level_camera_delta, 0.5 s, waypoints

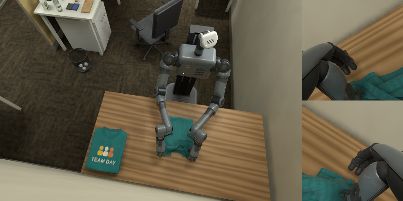R 97 1510 226, 15 98 -15, -16 -13 -98, 42, tips 17 18 123, 26 76 124, 6 76 125, -15 76 121. L 307 1511 199, -19 98 -10, 19 14 97, 42, tips 17 -17 123, 26 -76 125, 6 -76 124, -15 -76 121. Base. Camera 1557, 0 91 41, 100 0 0

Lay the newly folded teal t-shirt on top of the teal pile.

R498465496492501501500t500499500i500500500m500500500r500500500 L499464495493500501499t500500500i500500500m500500500r500500500 B500500500
